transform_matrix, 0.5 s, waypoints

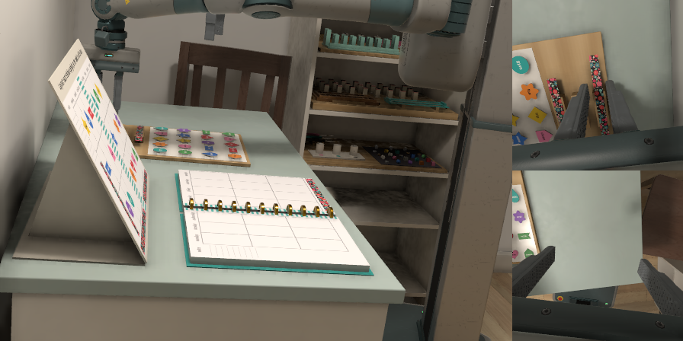R 625 -17 231, 0 0 -100, 0 -100 0, 128. L 782 390 56, -1 0 -100, 98 22 -1, 26. Base. Camera 300 2033 478, 8 -96 -28, -99 -12 11
right matrix: 1.000 -0.001 -0.002 0.625 -0.001 -1.000 -0.002 -0.017 -0.002 0.002 -1.000 0.231; gripper: 0.128
left matrix: -0.217 0.976 -0.005 0.782 0.976 0.217 -0.001 0.390 0.001 -0.005 -1.000 0.056; gripper: 0.026
base: 0.000 0.000 0.000

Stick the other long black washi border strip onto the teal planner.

right matrix: 1.000 -0.001 -0.001 0.625 -0.001 -1.000 -0.001 -0.017 -0.001 0.001 -1.000 0.232
left matrix: -0.218 0.976 -0.001 0.781 0.976 0.218 0.000 0.392 0.001 -0.001 -1.000 0.026
